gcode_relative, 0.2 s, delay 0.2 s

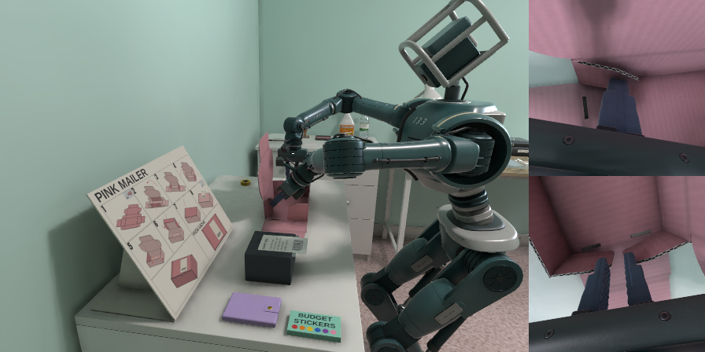R 500 -168 72, 1 9 -100, 100 -2 1, 18. L 539 23 51, 64 -20 -75, -30 -95 0, 0. Base. Camera 379 1068 483, 17 -94 -30, -98 -18 -1

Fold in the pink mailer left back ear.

T1 G91 G1 X0.0 Y0.0 Z0.0 A0.0 B0.0 C0.0 S18.1
T2 G91 G1 X-5.0 Y3.4 Z10.5 A0.3 B2.0 C1.8 S40.0
